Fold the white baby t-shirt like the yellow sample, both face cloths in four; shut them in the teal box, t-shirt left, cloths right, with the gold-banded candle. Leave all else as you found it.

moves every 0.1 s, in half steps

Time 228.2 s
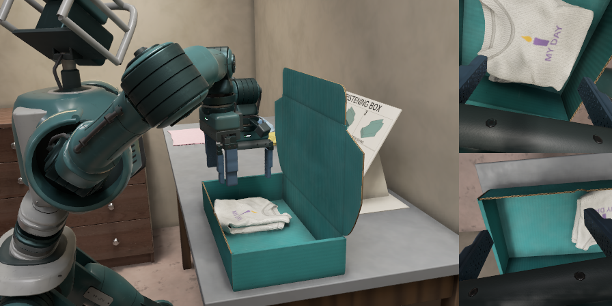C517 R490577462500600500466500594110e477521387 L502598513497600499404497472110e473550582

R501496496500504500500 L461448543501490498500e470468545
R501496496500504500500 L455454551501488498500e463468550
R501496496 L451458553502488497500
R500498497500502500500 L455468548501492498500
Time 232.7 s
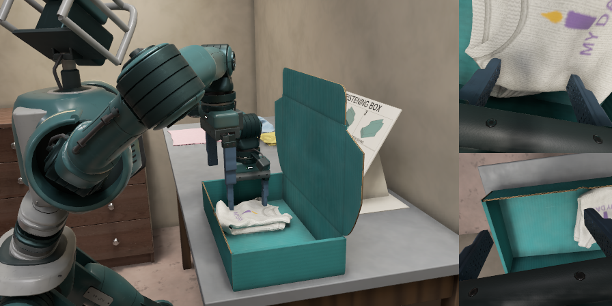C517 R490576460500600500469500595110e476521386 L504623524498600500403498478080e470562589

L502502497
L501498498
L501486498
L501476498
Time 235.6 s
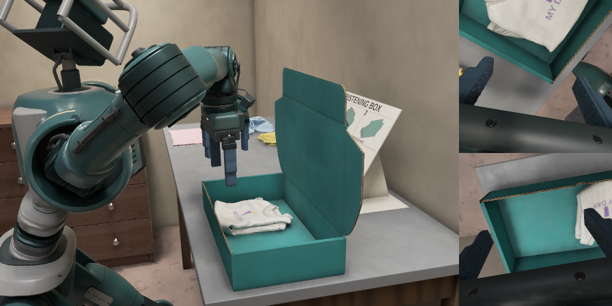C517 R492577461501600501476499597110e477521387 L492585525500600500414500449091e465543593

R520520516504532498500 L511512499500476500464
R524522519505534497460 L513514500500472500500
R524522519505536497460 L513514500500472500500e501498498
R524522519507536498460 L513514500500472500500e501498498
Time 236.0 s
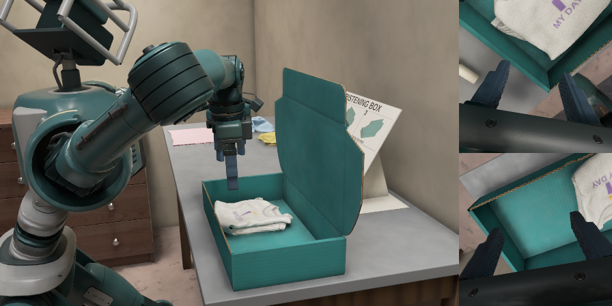C517 R496582465503600504501496600075e479521389 L495588525500600500426500433060e465544593

R524522519507534498460 L513514500500472500500e501500498
R524522519507534495460 L513516500500472500500
R522522517505534497460 L513514500500472500500
R522522517505534497463 L511512499500472500500
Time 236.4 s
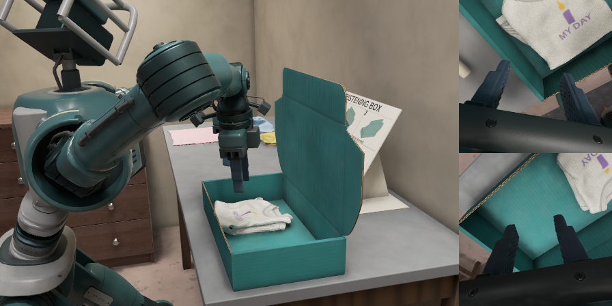C517 R500586469506600507522492597044e481520392 L497591525500600500439500421060e466544592

R524522519505536497500e510490520 L511514499500472500500
R524520519505536497500e508488522 L513514500500474500500
R524520519505534497500 L513514500500474500500
R523522516505534497500 L513514500501472498500
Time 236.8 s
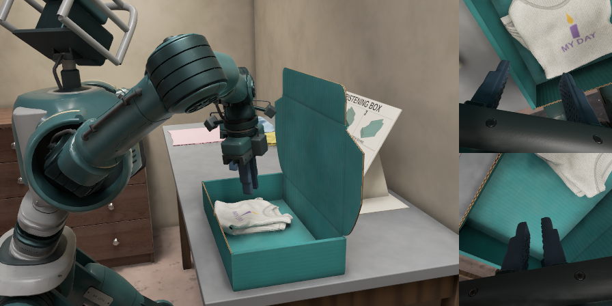C517 R506591473511599509548487587016e483519396 L500594525500600500458500409060e467545591

R523522516505536497500 L511516499501472498500
R522522517505536497500 L511514499500472500500
R524522519505534497500 L511514499500472500500
R525522517505534497500 L513514500500472500500
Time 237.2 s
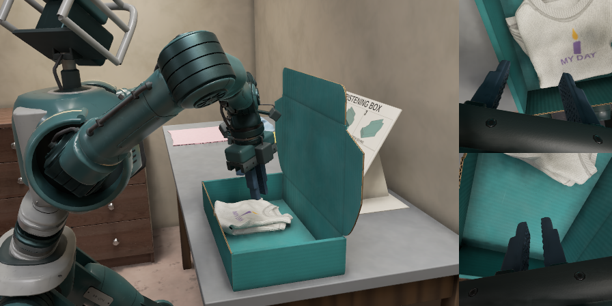C517 R511596477515598509568483571016e486518401 L502597524500600501477501403060e468546590

R523522516505534497500 L513514500498474499500
R522522517505536497500 L513514500498472499500
R522522517505536497500 L513514500500472500500e502500497
R523520516505534497500 L511514499500472500500e503494492
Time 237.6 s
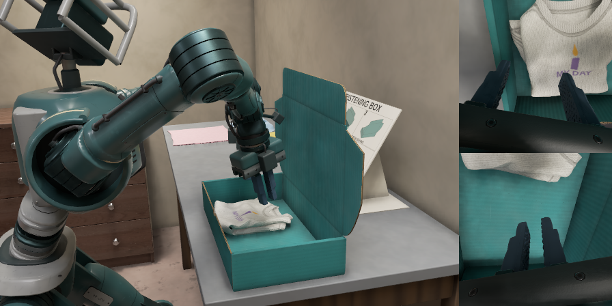C517 R515600480520598508584479551016e489518407 L505600524500600500497500400060e469547589

R523520516505534497500e510494533 L511514499500472500500e504500495
R523522516505534497500e511494534 L513514500500472500500
R523520516507534495500 L513514500500474500500
R519518512505528497500 L511510499500478500500
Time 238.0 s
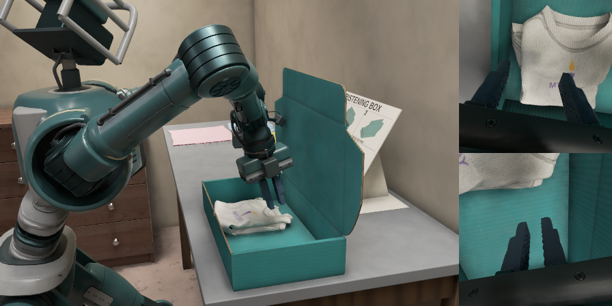C517 R520605483524597507593475528016e491517414 L507603524500600500517501401060e469547588

R513512510504520498500 L507508498500484500500
R508506506501510498500
R503502502500504500500 L502502501
R500500500
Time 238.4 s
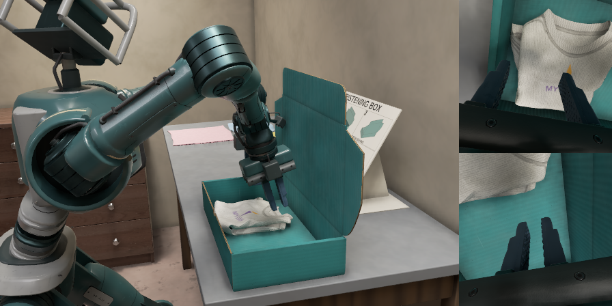C517 R522606484525597506594474521016e493517417 L508604524500600500522501402060e470548588

hold
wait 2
L497510500500500500462
L496520499
L494532501
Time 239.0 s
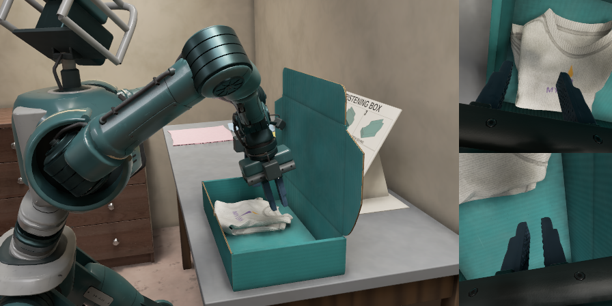C517 R521606484525597506594474522016e493517417 L508606524500600501522501402049e470549588

L493538499
L492542501
L492542501498500499500
L492542501
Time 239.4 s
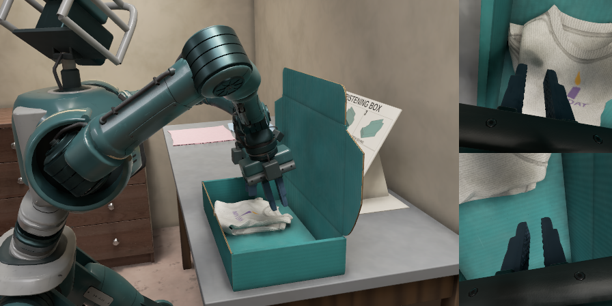C517 R521606484525597506594474522016e493517417 L506614524500600500522500402022e470553589

L492542501
L494534501
L494526501
hold
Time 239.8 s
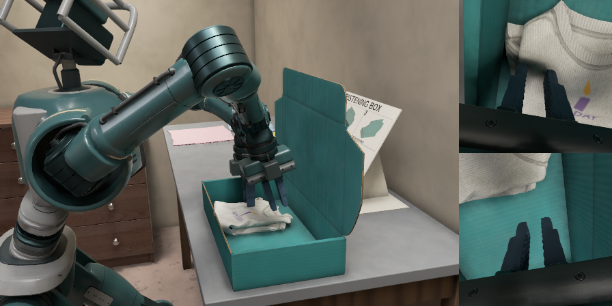C517 R521606484525597506594474522016e493517417 L505621524500600500522500402022e470557590

hold
L500500500
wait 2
L500502500
hold
L500502500
L500502500
L500504500
hold
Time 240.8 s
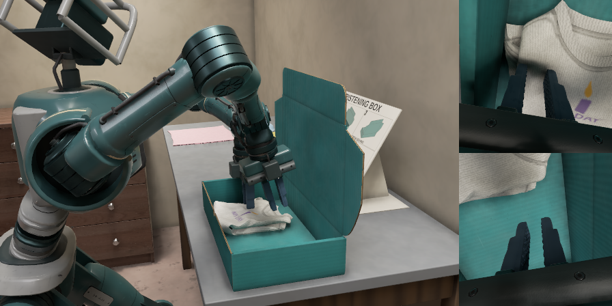C517 R521606484525597506594474522016e493517417 L505622524500600500522500402022e470557590

hold
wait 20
L501500498
L502502494
L501502488
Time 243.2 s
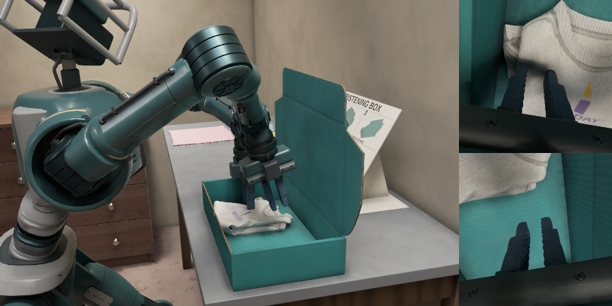C517 R521606484525597506594474522016e493517417 L505622524500600500522500402022e470558589

L503502487
L503500487
L503500487
L501502488
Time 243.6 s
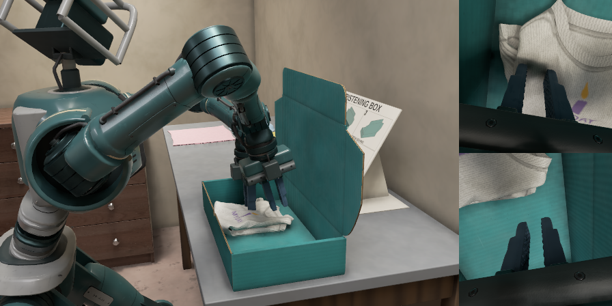C517 R521606484525597506594474522016e493517417 L505622521500600500522500402022e471558587

L501502488
L503500487
L504500488
L504502488
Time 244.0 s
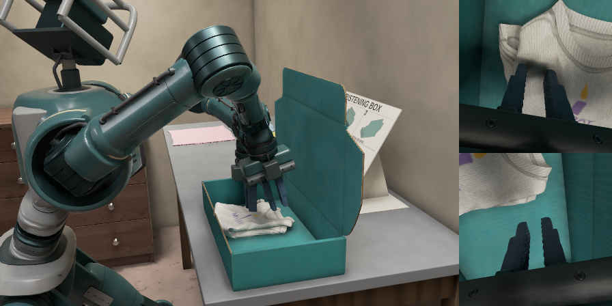C517 R521606484525597506594474522016e493517417 L506622519500600500522500402022e472558585

L501502488
L501500488
hold
hold
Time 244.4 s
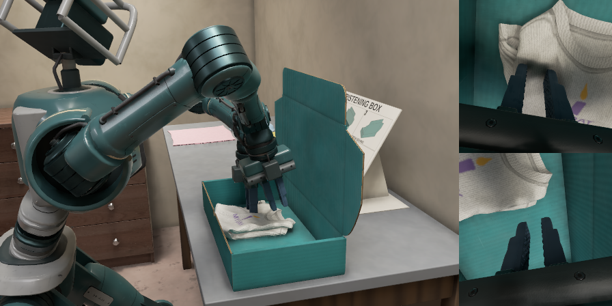C517 R521606484525597506594474522016e493517417 L506622517500600500522500402022e473558583

hold
L500502500
L500498500
L502492501
L502486501
L502484501
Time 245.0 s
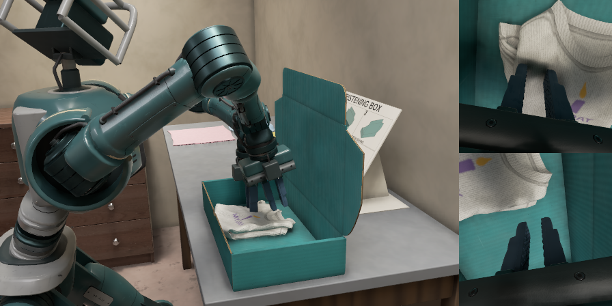C517 R521606484525597506594474522016e493517417 L507621517500600500522500402022e473558583

L502486501
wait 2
L500500500
hold
L502500504500498500528
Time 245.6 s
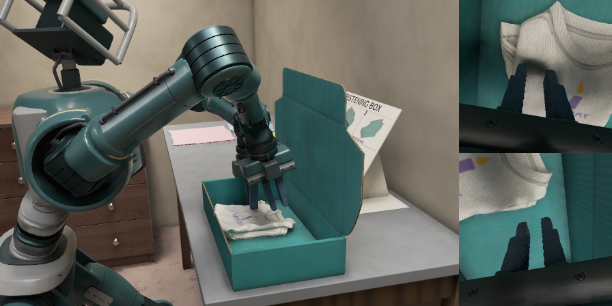C517 R521606484525597506594474522016e493517417 L507619517500600500522500402022e473557584

L507498511498500499500
L515498520497500498500
L523500526494500498500
L525500527493500499500
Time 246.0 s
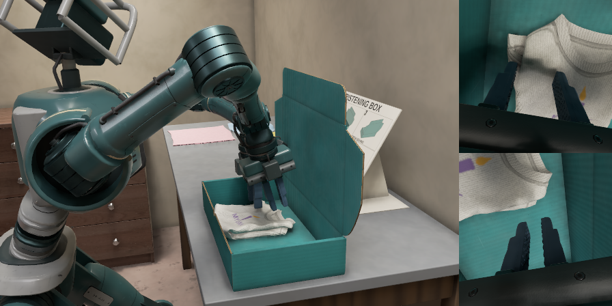C517 R521606484525597506594474522016e493517417 L510619521501600498522497403048e472557586

L520500523493500499500
L515500517494500498500
L508504509494500498500
L505510504496500499500
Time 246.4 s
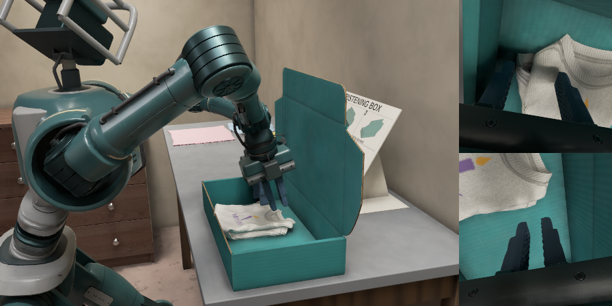C517 R521606484525597506594474522016e493517417 L513619525502600493522492403050e469559590

L500516500
L500516500
L500510500
hold
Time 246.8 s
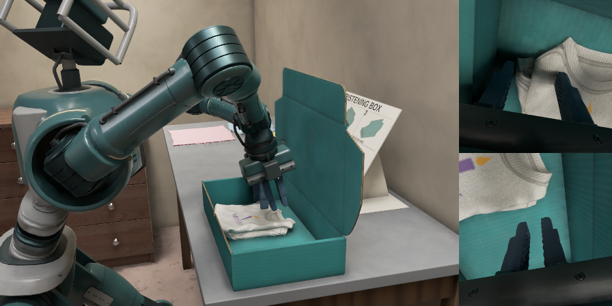C517 R521606484525597506594474522016e493517417 L513622525502600492522492403050e469560590

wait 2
L498502499
L500504500
L500504500
L500504500
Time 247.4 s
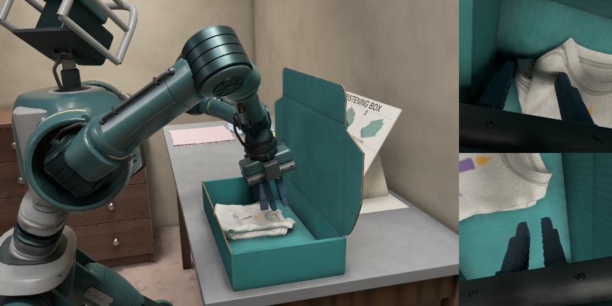C517 R521606484525597506594474522016e493517417 L513622525502600492522492403050e469561590

L500504500
L500504500
L501504498
L501504498
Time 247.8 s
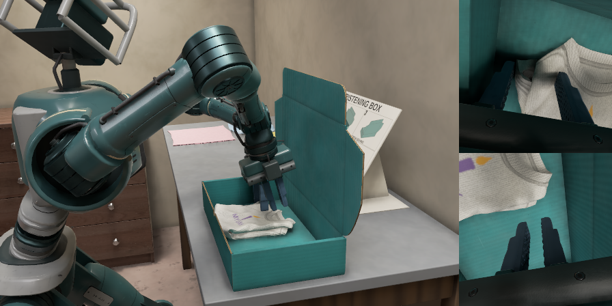C517 R521606484525597506594474522016e493517417 L513623524502600492522492403050e469561590

L500504500
hold
hold
hold
L500500500500500500490
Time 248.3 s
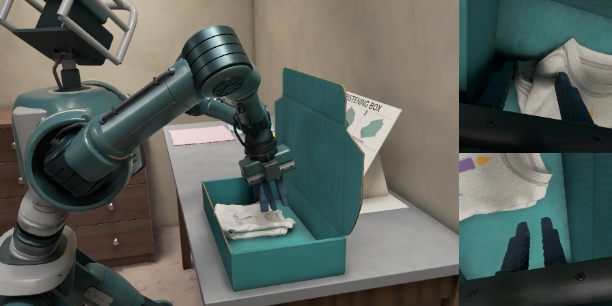C517 R521606484525597506594474522016e493517417 L513624524502600492522492403050e469561590

L500500500500500500490
L500500500500500500490
L500500500500500500490
L500500500500500500490
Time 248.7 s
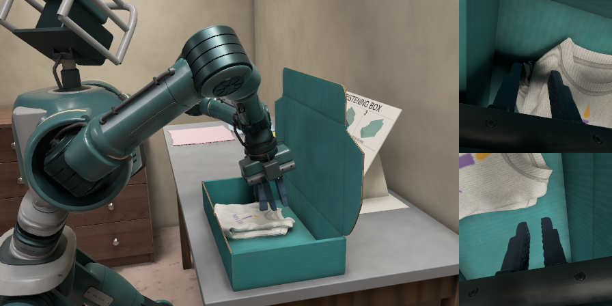C517 R521606484525597506594474522016e493517417 L513624524502600492522491403030e469561590

L500500500500500500492
hold
hold
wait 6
R505508497
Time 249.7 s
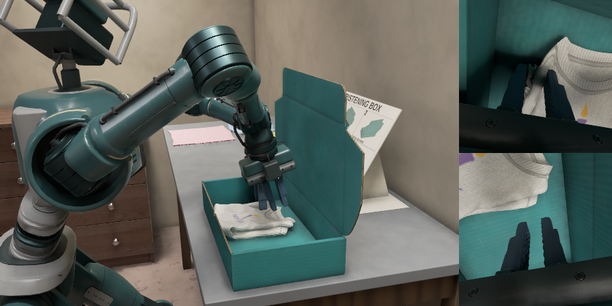C517 R521606484525597506594474522016e493517417 L513624524502600492522491403022e469561590

R511518493
R515530491e515526491
R516536490e520540485
R514542488e521548483
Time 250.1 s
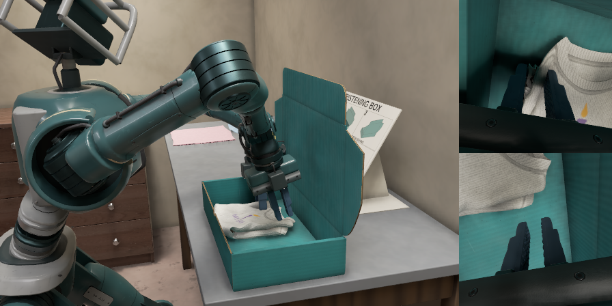C517 R525612483525597506594474522016e495522415 L513624524502600492522491403022e469561590

R512542491e520550485
R508542493e518548486
R505542497e517548488
R504536498e515544491
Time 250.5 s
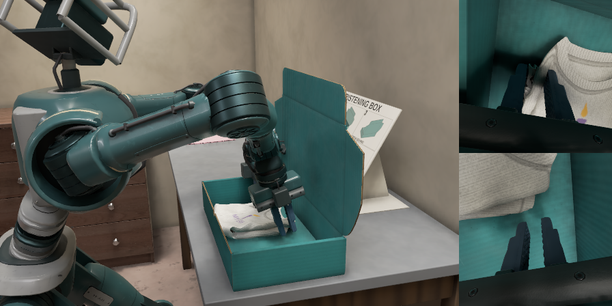C517 R526620481525597506594475522016e499532412 L513624524502600492522491403022e469561590

R502526501e509530495
R499512502e504514498
hold
R500500500
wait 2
R499500502
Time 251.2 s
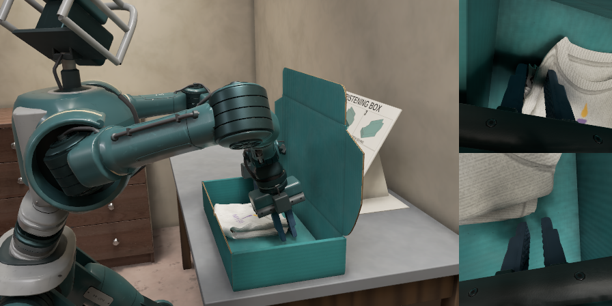C517 R526623482525597506594474522016e500537412 L513624524502600492522491403022e469561590

R498500506e504514498
R497500513e508520503
R499502514501502498500e507514508
R498500516e506508512
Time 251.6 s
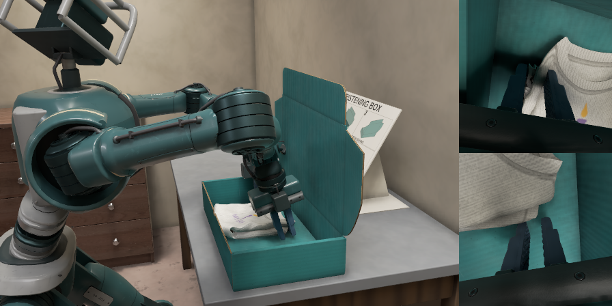C517 R526624484525597506594474521016e502539412 L513624524502600492522491403022e469561590

R495500516
R496500518
R498500516
R499500512e504508511
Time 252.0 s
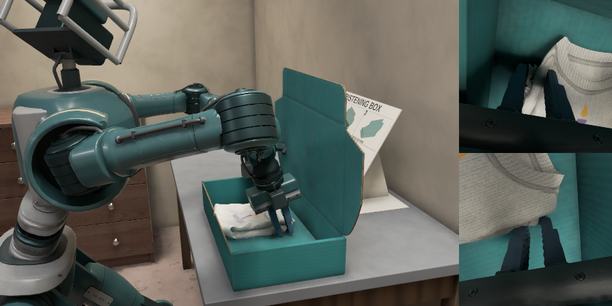C517 R525623487526596506594474521016e503540415 L513624524502600492522491403022e469561590

R498500509e505518504
Re503514500
hold
hold
hold
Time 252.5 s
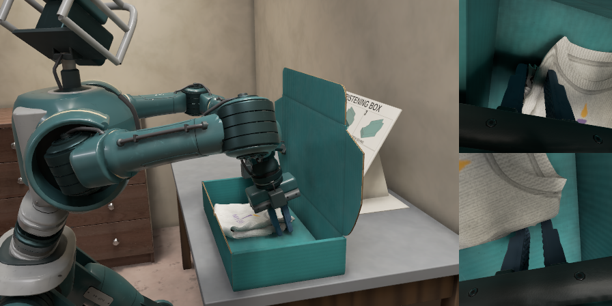C517 R525623488526596506594474521016e503542415 L513624524502600492522491403022e469561590

hold
R499500502e501508498
Re502514497
hold
R500500500498500499500
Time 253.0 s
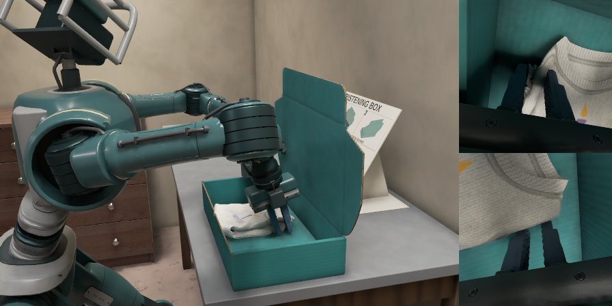C517 R524623488526596506594474521016e503544415 L513624524502600492522491403022e469561590

hold
R500498500 L500500500500500500508
R500490500 L500490500
R500482497 L500478503
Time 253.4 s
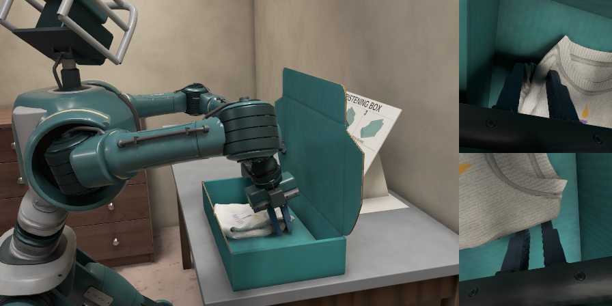C517 R524623488526596506594473521016e503543415 L513623524502600492522491403030e469561590

R498470496 L500464503
R498462493499498502500 L499456502500502500500
R495458493499498504500 L497454498502508501500
R495458493499498504500 L494456498504514501500
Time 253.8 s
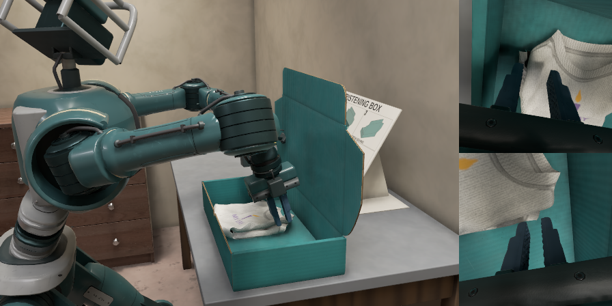C517 R524617487525597506594474522016e502540413 L513616525502600492521491403030e469557590

R491460493498498506500 L491456495504516501500
R486460492498498506500 L485458493504518501500
R483460492498498506500 L480460490504518501500
R482462491498498506500 L477462487504518501500
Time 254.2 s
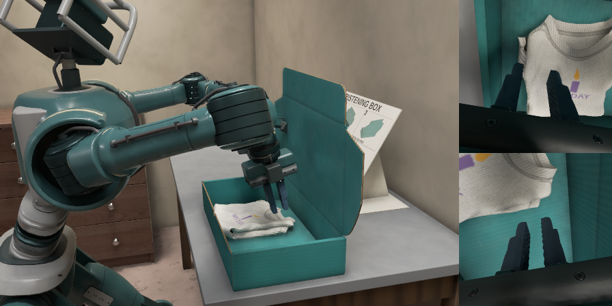C517 R522608486522598505595478523016e500537410 L510607524501600495509495401030e470553589

R480462490498498506500e487476490 L472464483504518501500
R477462487498500506500 L469466481504518501500e501472493
R474462487498500506500 L466466478504516501500
R471466488498498506500 L463468479504516501500
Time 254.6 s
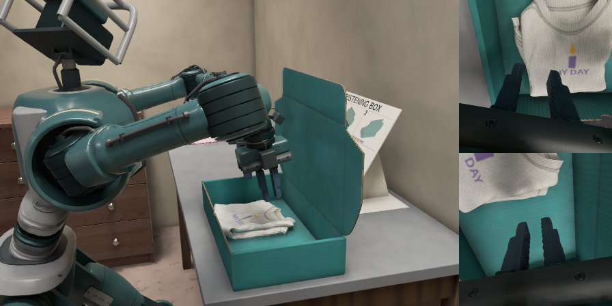C517 R517599483517598503595483524016e497532407 L504599520500600498495498400030e470547587

R475472490498498506500 L466476481503514500500
R481480492 L476484486503510500500
R491490495500500503500 L486492492
hold
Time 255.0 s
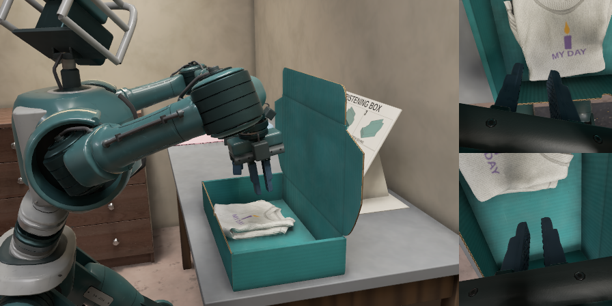C517 R513595481514599503596486525016e496530405 L498595516500600500488500401030e471545585

hold
hold
hold
B500501500
B500503500
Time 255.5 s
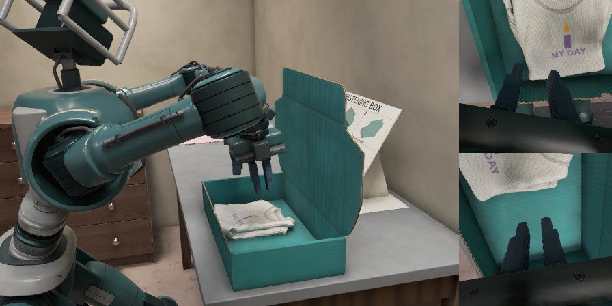C517 R513595481514599503596486525016e496531405 L498595516500600500488500401030e471545585

R499500502 B500506500
B500508500
B500511500
B500513500
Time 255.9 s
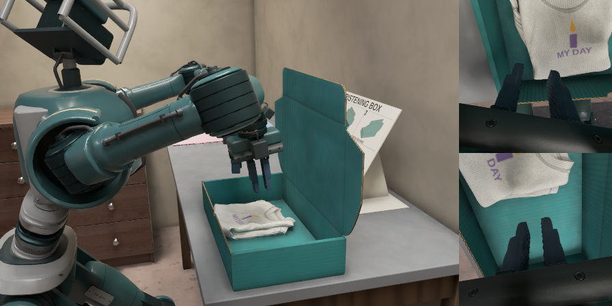C517 R512595484514599503596486525016e495531409 L498595519500600500488500401030e470545588

B500516500
B500518500
B500520500
B500521500
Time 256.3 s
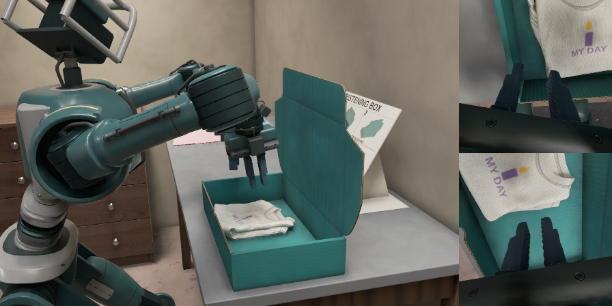C517 R511595490514599503596486525016e493530416 L496595526500600500488500401030e468545596

B500523500
B500526500
B500528500
B500530500
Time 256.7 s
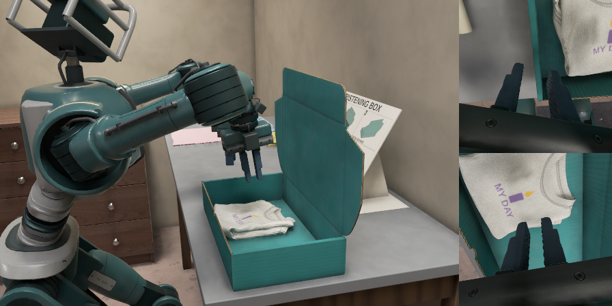C517 R508595502514599503596486525016e491530426 L494595537500600500488500401030e466545606

B500532500
B501533500
B501534500
B500535500
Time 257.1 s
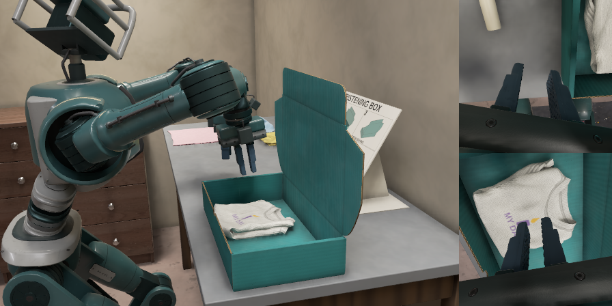C517 R505595513514599503596486525016e488530439 L491595548500600500488500401030e463545619

B500537500
B500538500
B500539499
B500540499
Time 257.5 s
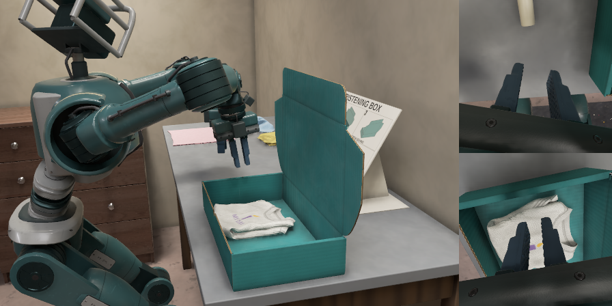C517 R502595530514599503596486525016e485530454 L488595565500600500488500401030e460545634

B500541500
B500542500
B500542500
B500542500
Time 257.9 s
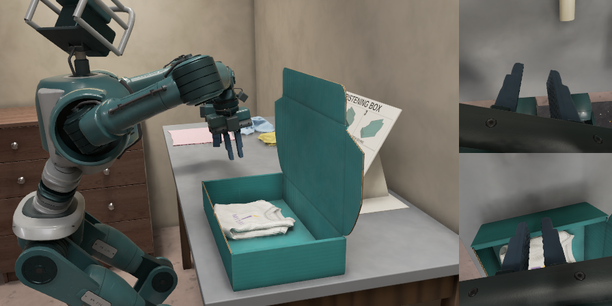C517 R498595547514599503596486525016e481530471 L484595582500600500488500401030e456545651

B500542500
B500542500
B501542500
B501542500
